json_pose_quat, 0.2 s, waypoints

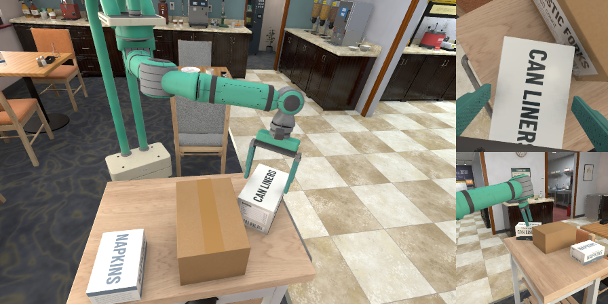R 785 161 1019, 12 -21 -97, -87 -49 0, 128. Camera 1160 -295 1546, -64 49 -59, 56 82 7
{"arm": {"position": [0.785, 0.161, 1.019], "rotation": [0.061, 0.856, -0.502, 0.106], "gripper": 0.128}}

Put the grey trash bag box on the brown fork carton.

{"arm": {"position": [0.784, 0.160, 0.973]}}
